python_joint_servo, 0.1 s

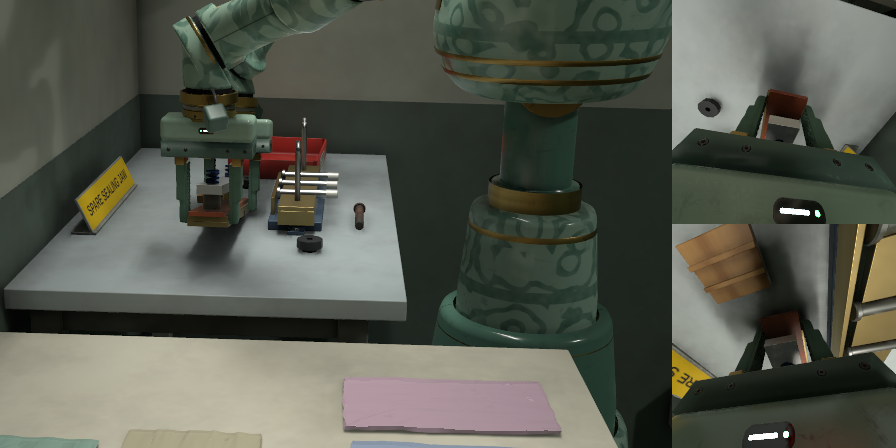R joints 55 12 -104 57 90 -54 -24, 426 -70 818, 0 18 -98, -100 0 0, 50. L joints 46 24 -79 73 76 -84 -14, 427 150 862, 0 1 -100, 100 0 0, 50. Torso joints 508. Base. Camera 249 1390 1202, 2 -96 -27, -100 -2 3
right.servo_j([0.968, 0.218, -1.820, 0.997, 1.563, -0.935, -0.423])
right.gripper.move(0.050)
left.servo_j([0.809, 0.418, -1.380, 1.276, 1.331, -1.472, -0.242])
left.gripper.move(0.050)
torso.move(0.508)
base.move(0.000, 0.000, 0.000)

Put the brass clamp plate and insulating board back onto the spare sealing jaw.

right.servo_j([0.974, 0.224, -1.825, 1.016, 1.556, -0.941, -0.404])
right.gripper.move(0.040)
left.servo_j([0.811, 0.423, -1.379, 1.287, 1.336, -1.479, -0.235])
left.gripper.move(0.040)
